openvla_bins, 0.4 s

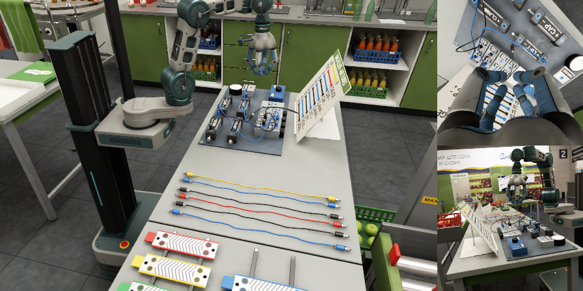R 181 -317 1290, 5 85 52, 38 -50 78, 24, tips 0 -22 158, 21 0 157, 0 21 157, -21 0 157. Base. Camera 1584, -1 -81 -59

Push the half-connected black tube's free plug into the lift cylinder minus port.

122 135 120 145 193 178 39 128 128 128 128 128 128 128 128 128 128 128 128 128 128 128
